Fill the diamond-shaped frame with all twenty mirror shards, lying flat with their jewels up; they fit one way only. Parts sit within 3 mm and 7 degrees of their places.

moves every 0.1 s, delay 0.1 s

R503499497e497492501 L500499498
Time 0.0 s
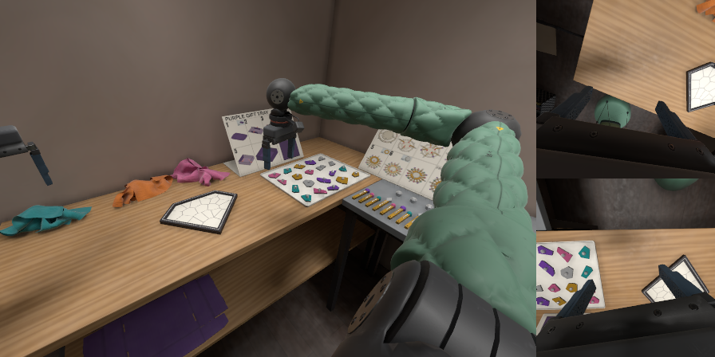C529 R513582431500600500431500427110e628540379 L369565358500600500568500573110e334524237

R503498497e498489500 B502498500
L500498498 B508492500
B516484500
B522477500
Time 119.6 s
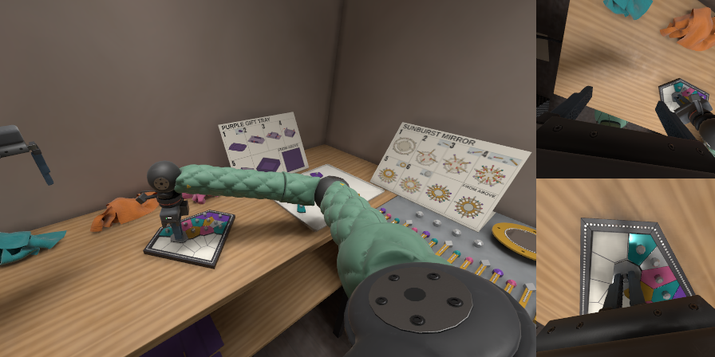C529 R432631396500600499482501598012e556597406 L370565358500600500568500573110e335524237

hold
hold
R500499499500500500510
R500498499500500500509
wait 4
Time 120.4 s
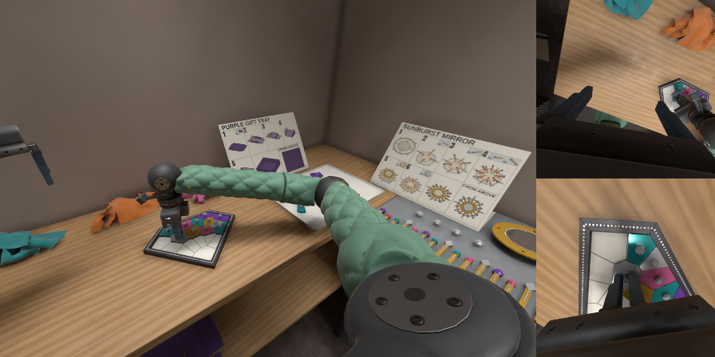C529 R432631397500600499482501598012e556597406 L370565358500600500568500573110e335524237

hold
hold
R500496499
R500491499
R503485502500501500500
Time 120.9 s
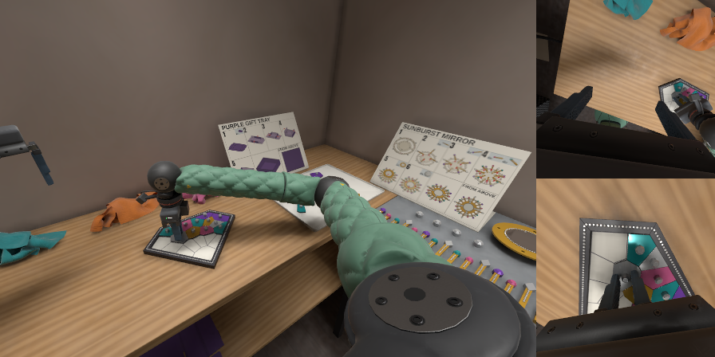C529 R432631397500600499482501598021e556597406 L370565358500600500568500573110e335524237

R509482506500503500500
R519483514500506500500
R529486522500508500500
R537489529500510500500
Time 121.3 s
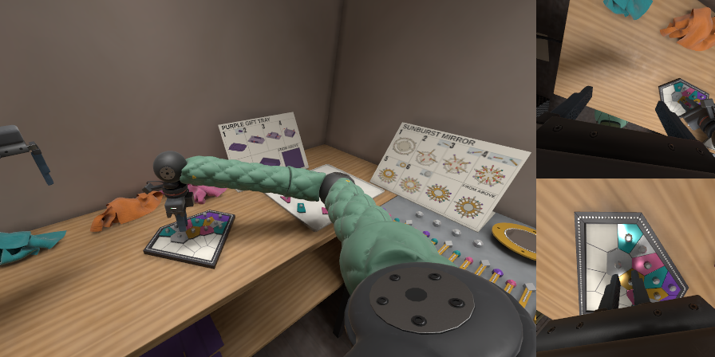C529 R437624401500600499488501599021e560594406 L370565358500600500568500573110e335524237

R542490534500511500500
R545492537500512500500
R547493538500512500500
R548494538501511499500
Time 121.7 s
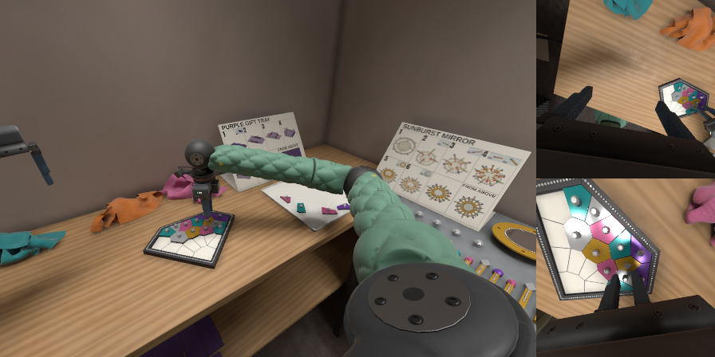C529 R455621416499600499504501600021e577587404 L370565358500600500568500573110e335524237

R549494539501511499500
R550495540500512500500
R550496540500512500500
R549496540500511500500
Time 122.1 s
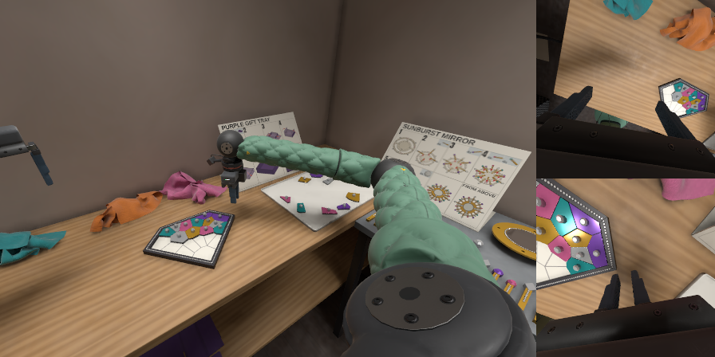C529 R477620433500600499521501598021e596579399 L370565358500600500568500573110e335524237

R548496539500511500500
R549497540501512499500
R550498540501512499500
R548498539500511500500
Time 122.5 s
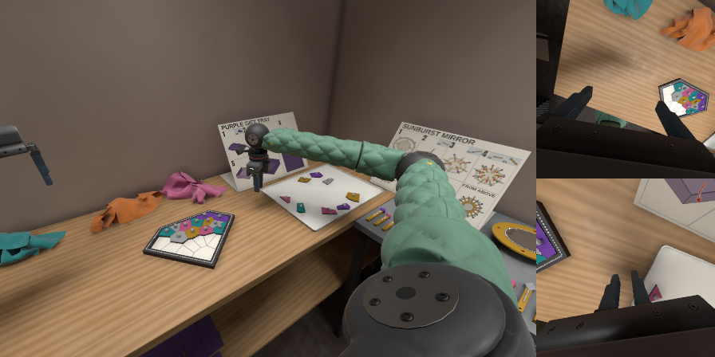C529 R497619450500600499537500593021e609571393 L370565358500600500568500573110e334524237

R550498540500511500500
R549498539501511500500
R548499539501511500500
R549500539501512500500
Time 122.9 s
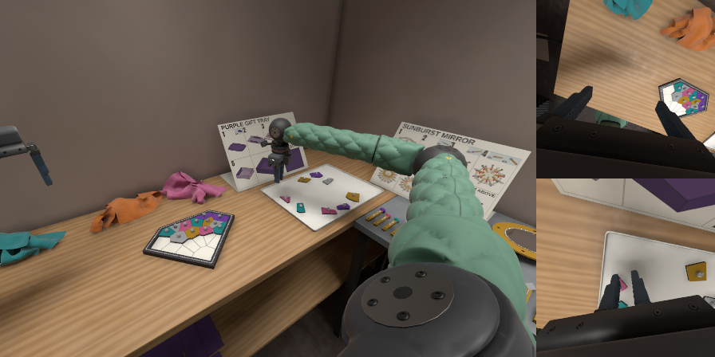C529 R518619467500600499552501585021e617565388 L369565358500600500568500573110e334524236

R548501539501511500500
R550500540501511499500
R549501539500511499500
R546503537500511500500
